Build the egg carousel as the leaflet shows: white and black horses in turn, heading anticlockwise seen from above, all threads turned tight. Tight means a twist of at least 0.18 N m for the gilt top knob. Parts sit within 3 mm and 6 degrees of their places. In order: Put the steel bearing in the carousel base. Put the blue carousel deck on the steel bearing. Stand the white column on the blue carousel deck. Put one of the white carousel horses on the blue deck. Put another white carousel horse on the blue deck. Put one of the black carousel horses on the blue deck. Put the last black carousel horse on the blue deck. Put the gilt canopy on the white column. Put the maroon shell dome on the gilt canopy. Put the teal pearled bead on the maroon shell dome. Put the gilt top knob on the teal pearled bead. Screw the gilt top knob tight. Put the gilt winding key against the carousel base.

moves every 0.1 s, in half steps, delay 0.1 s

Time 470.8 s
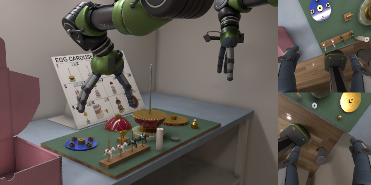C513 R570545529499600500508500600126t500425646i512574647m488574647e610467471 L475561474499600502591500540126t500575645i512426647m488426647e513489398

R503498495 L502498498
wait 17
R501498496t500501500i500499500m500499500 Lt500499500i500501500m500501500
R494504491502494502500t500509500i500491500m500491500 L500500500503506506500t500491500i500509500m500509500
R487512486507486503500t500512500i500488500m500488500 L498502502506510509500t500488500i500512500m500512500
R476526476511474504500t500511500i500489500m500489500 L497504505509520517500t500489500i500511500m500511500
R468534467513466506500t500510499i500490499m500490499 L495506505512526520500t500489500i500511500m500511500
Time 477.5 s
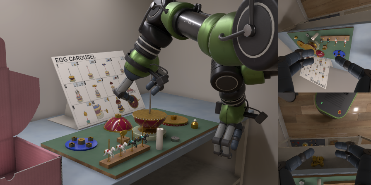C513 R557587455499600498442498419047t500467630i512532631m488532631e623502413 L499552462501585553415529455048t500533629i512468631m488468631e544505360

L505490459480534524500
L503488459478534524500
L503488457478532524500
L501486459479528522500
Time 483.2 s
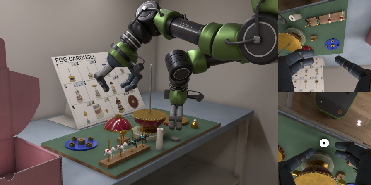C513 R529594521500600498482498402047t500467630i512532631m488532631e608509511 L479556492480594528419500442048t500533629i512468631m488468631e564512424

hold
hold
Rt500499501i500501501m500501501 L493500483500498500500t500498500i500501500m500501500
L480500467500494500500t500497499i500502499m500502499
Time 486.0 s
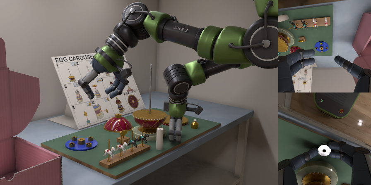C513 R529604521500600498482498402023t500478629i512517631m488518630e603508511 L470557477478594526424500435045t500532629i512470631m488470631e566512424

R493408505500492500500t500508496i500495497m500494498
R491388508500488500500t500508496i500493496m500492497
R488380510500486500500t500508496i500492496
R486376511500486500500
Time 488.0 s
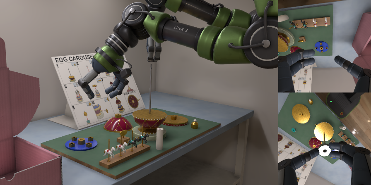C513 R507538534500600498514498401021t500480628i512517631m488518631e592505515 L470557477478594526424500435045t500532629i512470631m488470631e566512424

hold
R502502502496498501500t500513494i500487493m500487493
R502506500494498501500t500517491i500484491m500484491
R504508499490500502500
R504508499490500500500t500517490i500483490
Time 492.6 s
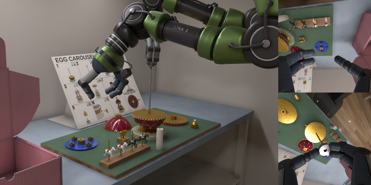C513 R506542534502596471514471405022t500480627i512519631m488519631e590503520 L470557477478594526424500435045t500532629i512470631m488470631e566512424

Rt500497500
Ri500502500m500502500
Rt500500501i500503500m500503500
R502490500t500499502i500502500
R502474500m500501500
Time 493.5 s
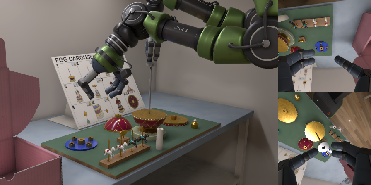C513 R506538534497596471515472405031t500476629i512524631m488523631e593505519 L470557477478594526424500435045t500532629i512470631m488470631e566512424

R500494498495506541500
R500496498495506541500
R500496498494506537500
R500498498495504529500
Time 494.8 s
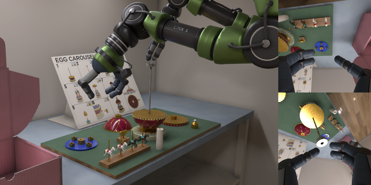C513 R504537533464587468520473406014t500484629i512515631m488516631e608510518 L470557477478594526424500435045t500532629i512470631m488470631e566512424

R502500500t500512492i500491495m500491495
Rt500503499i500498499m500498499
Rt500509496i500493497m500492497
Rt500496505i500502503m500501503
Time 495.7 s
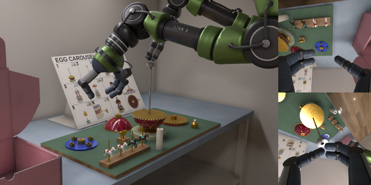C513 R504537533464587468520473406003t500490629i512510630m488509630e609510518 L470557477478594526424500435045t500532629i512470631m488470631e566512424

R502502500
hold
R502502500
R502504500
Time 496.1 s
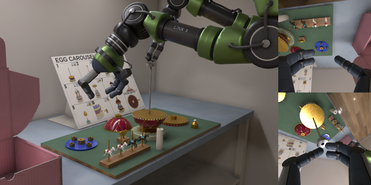C513 R504538533464587468520473406004t500489629i512510631m488510631e609510518 L470557477478594526424500435045t500532629i512470631m488470631e566512424

R502508500
R502514500
R504520499
R504526499
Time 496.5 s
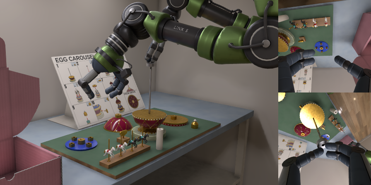C513 R504539533464587468520474406003t500490628i512510630m488510631e609510518 L470557477478594526424500435045t500532629i512470631m488470631e566512424

R504534499t500498502
R504542499
R504546499t500495504
R502542498t500492506
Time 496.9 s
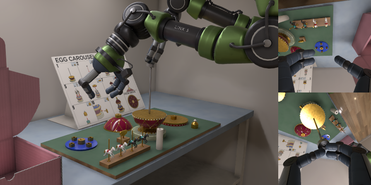C513 R504541534463587468520474406000t500494625i512511628m488510631e609510518 L470557477478594526424500435045t500532629i512470631m488470631e566512424

Rt500490507i500499504
Rt500489509
Rt500488509i500500506
Rt500487510i500501507
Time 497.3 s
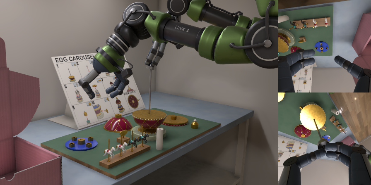C513 R504542533464587468520474406000t500494625i512510627m488510631e609510518 L470557476478594526424500435045t500532629i512470631m488470631e566512424

Rt500486510
R502532498t500485510i500503507
R502548500t500484510i500504507
R502568500t500483511
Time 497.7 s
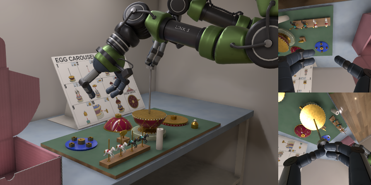C513 R504542533463587468520474406000t500493626i512508628m488510631e610510518 L471557476478594526424500435045t500532629i512470631m488470631e566512424

R500588500t500482510i500505508
R500598500i500506508
R500604500t500482510
R502606498i500507507
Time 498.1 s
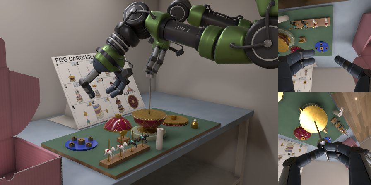C513 R504550533464588468520474406002t500490629i512508630m488510631e611511517 L470557476478594526424500435045t500532629i512470631m488470631e566512424

R502608498
R503612495
R503614495t500488506i500506506
R505616495
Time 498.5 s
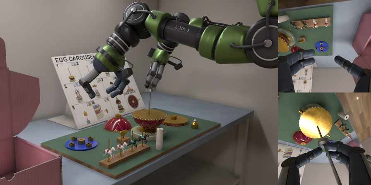C513 R504564534463587468520475405007t500486631i512510630m488510631e612511517 L471556476478594526424500435045t500532629i512470631m488470631e566512424

R505614495t500489506
R505608495t500489506
R505592495
R505578495t500490505
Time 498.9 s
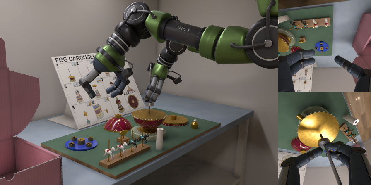C513 R504577534463587468520474405007t500487631i512511630m488510631e610510517 L471557476478594526424500435045t500532629i512470631m488470631e566512424

R505566493i500505507
R505560493t500491505
hold
R507546495
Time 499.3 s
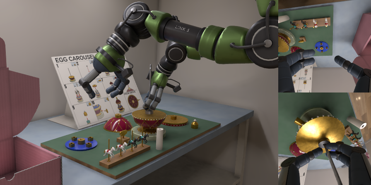C513 R504581534463587468520474405006t500487629i512512630m488510631e610510518 L471556476478594526424500435045t500532629i512470631m488470631e566512424

Rt500490507
hold
Ri500503507
Rt500489508i500502507
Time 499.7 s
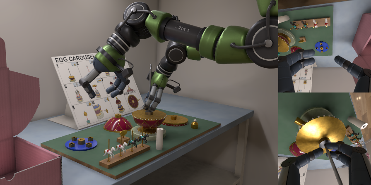C513 R503582534463587468521475405005t500489628i512513631m488510631e609510518 L471556476478594526424500435045t500532629i512470631m488470631e566512424

R509534492t500478507i500513506m500510500 L493508507500502500500
R507518493t500472506i500519506m500513500 L487518516502508500500
R509500492t500470505i500521505 L479532530504518497500
R510480498t500470505i500518503 L471546543505528495500
R523464504t500481503i500500497 L465558557505534493500
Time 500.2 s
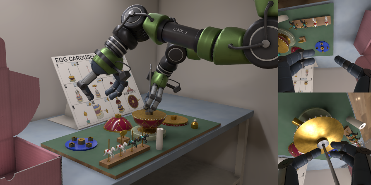C513 R504582533464588468520474406038t500470632i512529636m488521631e611511517 L468560479480594529420502440045t500532629i512470631m488470631e563513426

R546450506t500504499i500493496 L462562563507538493500
R574456518502504502500t500515497i500491496 L464566563507540495500
R592468537508510499500t500515497 L464566563509542494500
R596480561516514497500 L464568563509542494500
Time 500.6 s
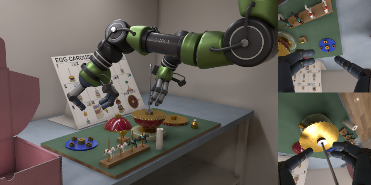C513 R512575535464588469519474405037t500470631i512525632m488523631e622512515 L461571491492593535409507460045t500532629i512470631m488470631e554512432

R592488578519518495500 L460570564509542492500
R588494589521520494500 L460572564507540493500
R587496593523522494500 L460570562507538495500
R587496593523522494500 L468562550508530497500
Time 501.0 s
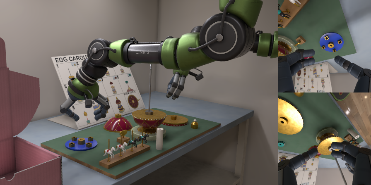C513 R528572549463591483508485402030t500475630i512523631m488523631e632513513 L455583502506592540402513484045t500532629i512470631m488470631e539509440

R586496587521522494500 L479552534506520497500
R575496574519520495500 L491536516504512499500
R558496555515516495500
R537498536 L502506500
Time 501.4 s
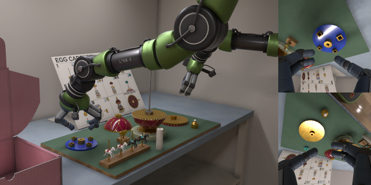C513 R541572564465594498495496400030t500476630i512523631m488523631e638512509 L451592508512590541401515497045t500532629i512470631m488470631e531506445

R519500519506504499500
R507500507
hold
hold
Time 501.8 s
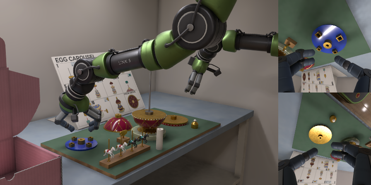C513 R544572568466594502493500400030t500476630i512523631m488523631e639512509 L451592508512590541401515497045t500532629i512470631m488470631e531506445

hold
L502512500t500496500i500504500m500504500
L500526500t500488500i500512500m500512500
L500538500498500498500t500488500i500512500m500512500
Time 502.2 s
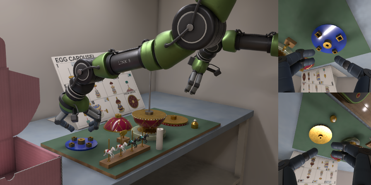C513 R544572568466594503493500400030t500476630i512523631m488523631e639512509 L451593508512590541401515497043t500531629i512470631m488470631e531506445

L500542500t500494500i500505500m500505500
L500540500t500497499i500502499m500502499
L502532498t500497500i500503500m500503500
L502518498t500498499i500502499m500502499
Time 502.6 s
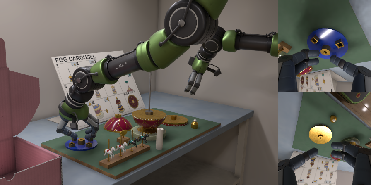C513 R544572568466594502493500400030t500476630i512523631m488523631e639512509 L451601508513590541401516497023t500520629i512480630m488480630e525503448

Lt500495498i500504499m500504499
Lt500493496i500506497m500506497
Lm500505498
Li500507498m500504499
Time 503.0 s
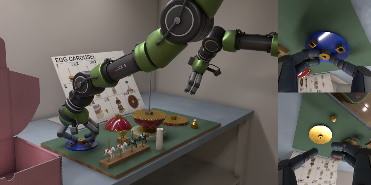C513 R544572568466594503493500400030t500476630i512523631m488523631e639512509 L451602508513590541401516497017t500517628i512482630m488484629e524503449

L502496500t500495498
L502478500m500502500
L506456501500498502500i500508497
L522426508500494502500t500495498
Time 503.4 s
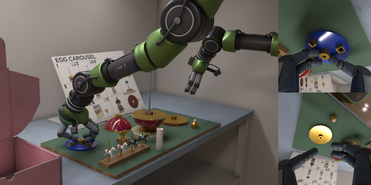C513 R544572568466594502493500400030t500476630i512523631m488523631e639512509 L451601508513591541401515497013t500516627i512482631m488488628e527504448

L540402518500488500500t500496499i500508497
L553386524502484500500i500507497
L560380528502482500500t500497500i500506498m500499501
L564380530500482500500t500498500m500498501
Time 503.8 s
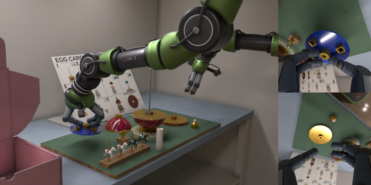C513 R544572568466594503493500400030t500476630i512523631m488523631e639512509 L457585511510590542402515490013t500516628i512482631m488489628e540509442

L564380532500482500500t500499500i500505498
L564380532500482500500i500504498m500497501
L562382532502482500500t500499499
L564382532502482498500t500499500i500503499m500498501
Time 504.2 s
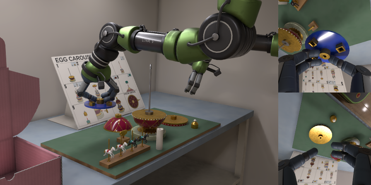C513 R544572568466594502493500400030t500476630i512523631m488523631e639512509 L468564516504591542403514479015t500517629i512482631m488486629e548511439

L566382531500482498500
L573386534500482498500t500498499i500504498
L580394539500480500500
L591412547500480500500m500501500
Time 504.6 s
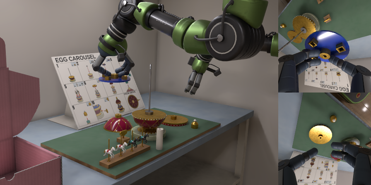C513 R544572568466594502493500400030t500476630i512523631m488523631e639512509 L479545522500590543406515468016t500518630i512482631m488485630e551511440

L600430552500480500500
L607456555500482498500
L604480551502484498500
L586500542502488498500
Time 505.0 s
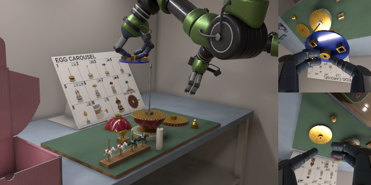C513 R544572568466594502493500400030t500476630i512523631m488523631e639512509 L496534531494590542411514457016t500517630i512482631m488486630e553511444

L562510528500492500500i500504499
L533508515500496500500m500499500
L515504506
hold
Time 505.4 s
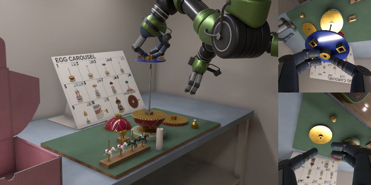C513 R544572568466594502493500400030t500476630i512523631m488523631e639512509 L505535536492590542413514453016t500517630i512482631m488486630e554511445

Li500503498
hold
hold
Li500504498
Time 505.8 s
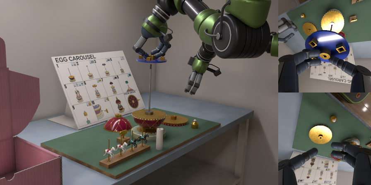C513 R544572568466594502493500400030t500476630i512523631m488523631e639512509 L506535536493590542413515453016t500517629i512482631m488485630e554511445

Lt500497499m500501500
hold
L499500496
hold
Lt500498499
Li500503499m500499500
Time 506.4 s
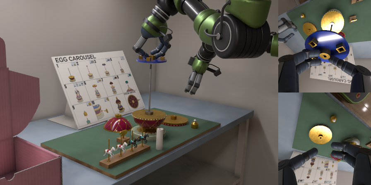C513 R544572568466594502493500400030t500476630i512523631m488523631e639512509 L505535536493590542413515453016t500517630i512482631m488486630e554511445

Lt500499499
hold
L500500500
L498506502500498502500t500497499i500504498
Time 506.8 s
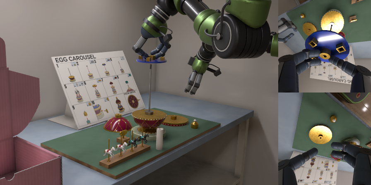C513 R544572568466594502493500400030t500476630i512523631m488523631e639512509 L505535536493590542413515453017t500518629i512482631m488485630e554511445

L498510502t500496498i500505498m500501500
L500514500
L502518500
L502520498t500497499
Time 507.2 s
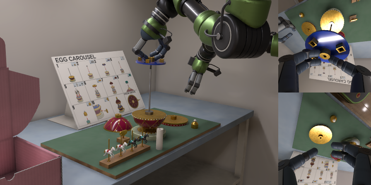C513 R544572568466594502493500400030t500476630i512523631m488523631e639512509 L505538537491590542413514452015t500517629i512482631m488486630e554511444

L502528498t500498499i500504498
L502542498
L502562498
L502580498m500499500
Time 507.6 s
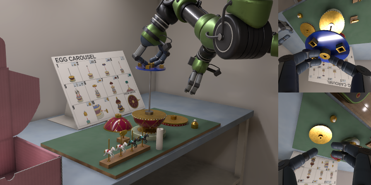C513 R544572568466594502493500400030t500476630i512523631m488523631e639512509 L505545537491590542413514452015t500517629i512482631m488486630e555511443

L502590498
L502594498t500498500
L502596498
L502596498t500497499m500501500
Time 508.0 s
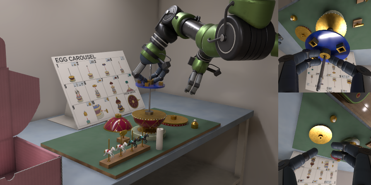C513 R544572568466594502493500400030t500476630i512523631m488523631e639512509 L505561537492590542413514452016t500517630i512483630m488485630e556512441

L502592498
L502584498t500498499
L500568498i500503499m500499500
L500548498t500499499
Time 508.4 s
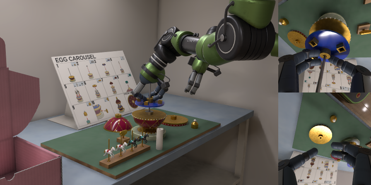C513 R544572568466594502493500400030t500476630i512523631m488523631e639512509 L505576537492590542413514452016t500517630i512483630m488486630e555512441

L502528498
L502512498
Lt500498499
Lt500496499i500504499m500501500
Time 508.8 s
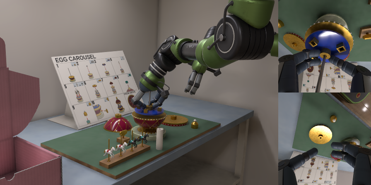C513 R544572568466594502493500400030t500476630i512523631m488523631e639512509 L505580537491590542413514452017t500518630i512483631m488485630e555511442

Lt500496498i500504498
Lm500502500
Lt500498499i500503499m500501500
Lt500499500i500501500m500499500
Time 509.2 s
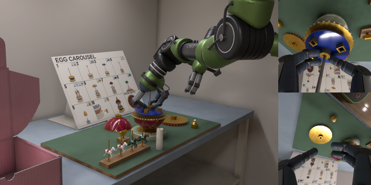C513 R544572568466594502493500400030t500476630i512523631m488523631e639512509 L505580537491590542413514452015t500517629i512482631m488486630e555511442

Lt500501500i500499500m500498500
Lt500503500i500498500m500497500
Lt500504500i500497500m500496500
Lt500505500i500496500m500495500
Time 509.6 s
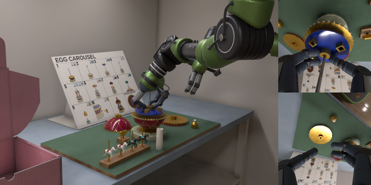C513 R544572568466594502493500400030t500476630i512523631m488523631e639512509 L505580537491590542413514452020t500519630i512480631m488483630e555511442

Lt500511500i500490500m500488501
hold
Li500494500
Li500498499m500496500
